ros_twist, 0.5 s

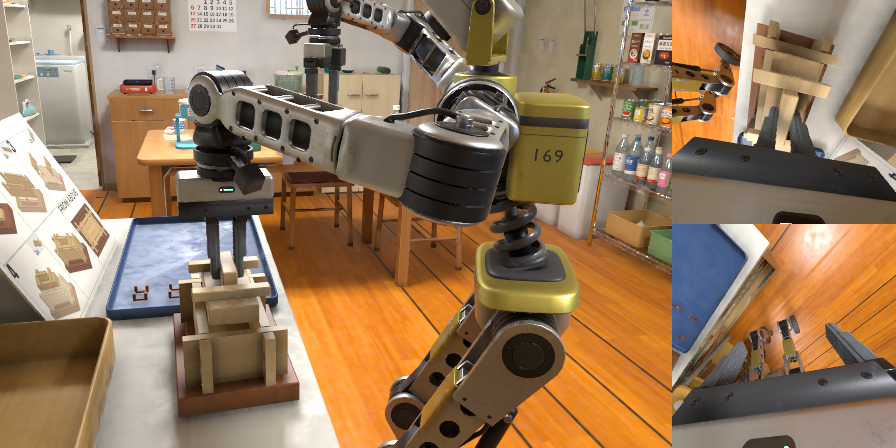R 374 -208 275, 0 0 -100, -14 -99 0, 110. L 340 418 137, 0 1 -100, 88 48 0, 17. Camera 63 1058 423, 20 -93 -31, -98 -22 2

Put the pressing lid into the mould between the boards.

right_twist: {linear: {x: 0.000, y: 0.000, z: 0.000}, angular: {x: 0.00, y: 0.00, z: 0.00}}
right_gripper: {position: 0.110}
left_twist: {linear: {x: 0.000, y: 0.001, z: -0.026}, angular: {x: 0.00, y: 0.00, z: 0.00}}
left_gripper: {position: 0.000}
